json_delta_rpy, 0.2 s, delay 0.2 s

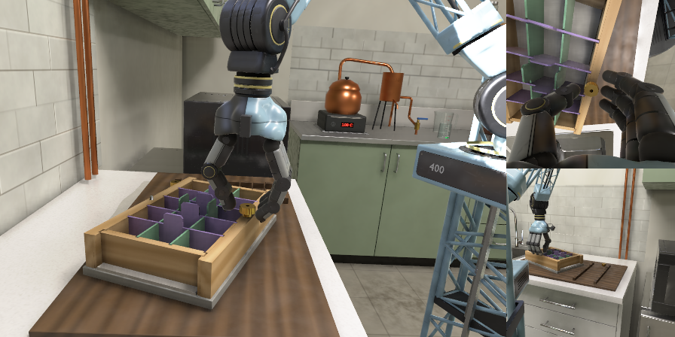R 615 -70 115, -1 -1 -100, -84 54 0, 37, tips 0 -31 176, 30 28 178, 0 29 178, -30 29 178. Camera 865 461 331, -42 -87 -26, -90 42 6

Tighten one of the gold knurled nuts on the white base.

{"arm": {"position": {"x": -0.5, "y": 0.8, "z": 0.2}, "rotation": {"roll": 0.3, "pitch": 0.2, "yaw": 21.1}}}
